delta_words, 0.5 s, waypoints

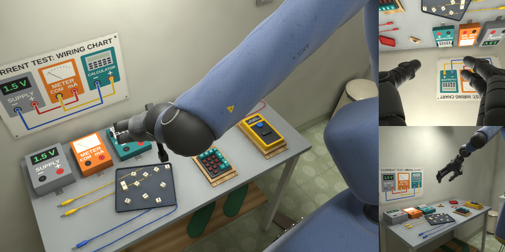R -114 635 576, -27 73 62, -93 -5 -35, 83, tips 0 -54 177, 15 52 178, -15 52 178. Camera 954, 0 74 68, 100 -1 0

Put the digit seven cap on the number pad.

R left 21 down 79 away 4 tipnear 6 ccw 28 tipright 24 close 39t500518483i500477483m500477483
